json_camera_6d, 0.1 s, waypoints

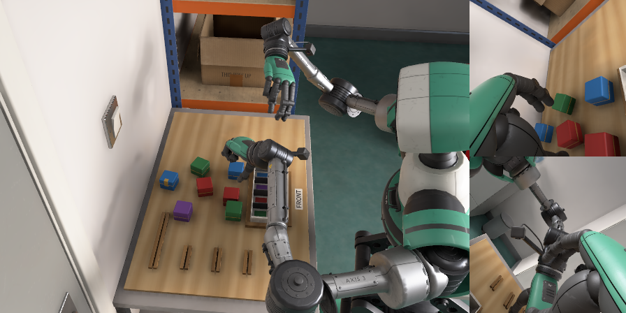R 106 -114 1149, -23 94 26, 26 31 -91, 60, tips 15 9 124, 24 84 125, 6 84 125, -10 41 66, -21 40 59. L 4 28 1223, -36 60 72, 30 80 -52, 60, tips 15 -10 125, 24 -84 126, 7 -84 125, -10 -40 66, -21 -40 59. Base. Camera 1016, 1 -72 -70
{"right": {"position": [0.106, -0.114, 1.149], "rotation": [0.937, 0.143, 0.319, 0.263, 0.314, -0.912], "gripper": 0.060, "thumb": [0.015, 0.009, 0.124], "index": [0.024, 0.084, 0.125], "middle": [0.006, 0.084, 0.125], "ring": [-0.010, 0.041, 0.066], "little": [-0.021, 0.040, 0.059]}, "left": {"position": [0.004, 0.028, 1.223], "rotation": [0.883, -0.026, 0.469, 0.299, 0.802, -0.517], "gripper": 0.060, "thumb": [0.015, -0.010, 0.125], "index": [0.024, -0.084, 0.126], "middle": [0.007, -0.084, 0.125], "ring": [-0.010, -0.040, 0.066], "little": [-0.021, -0.040, 0.059]}, "base": [0.000, 0.000, 0.000]}

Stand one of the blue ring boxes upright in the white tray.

{"right": {"position": [0.103, -0.147, 1.140], "rotation": [0.910, 0.176, 0.376, 0.323, 0.268, -0.908], "gripper": 0.059, "thumb": [0.016, 0.009, 0.124], "index": [0.024, 0.084, 0.125], "middle": [0.006, 0.084, 0.125], "ring": [-0.010, 0.040, 0.066], "little": [-0.022, 0.040, 0.059]}, "left": {"position": [0.013, 0.020, 1.256], "rotation": [0.887, 0.138, 0.441, 0.159, 0.805, -0.571], "gripper": 0.060, "thumb": [0.015, -0.009, 0.124], "index": [0.024, -0.084, 0.125], "middle": [0.006, -0.085, 0.125], "ring": [-0.010, -0.040, 0.066], "little": [-0.022, -0.040, 0.059]}, "base": [0.000, 0.000, 0.000]}
